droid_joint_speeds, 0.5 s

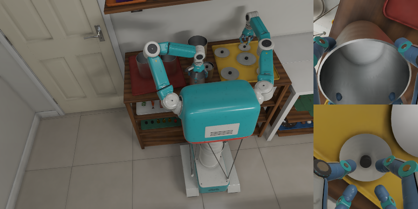R joints 102 45 -79 29 97 -97 -83, 655 -369 70, 1 -1 -100, 1 100 -1, 37, tips 0 -25 123, 25 0 123, 0 26 123, -25 0 123. L joints 133 48 -88 122 120 -74 -15, 326 65 110, 7 0 -100, 34 94 3, 98, tips 0 54 124, 55 0 124, 0 -57 124, -56 0 124. Torso joints 252. Base. Camera -740 289 1267, 60 5 -80, -6 -99 -11

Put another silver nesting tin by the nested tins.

[-0.17, 0.08, 0.07, 0.19, 0.01, 0.15, 0.07, 0.89, 0.000, 0.020, 0.000, -0.020, 0.000, -0.001, 0.000, -0.028, 0.001, 0.021, 0.000, -0.001, 0.00, 0.00, 0.00, 0.00, 0.00, 0.00, 0.00, 0.19, 0.000, 0.073, 0.012, 0.109, 0.004, 0.028, 0.008, -0.125, 0.034, -0.121, 0.004, 0.034, 0.000, 0.000, 0.000, 0.000]
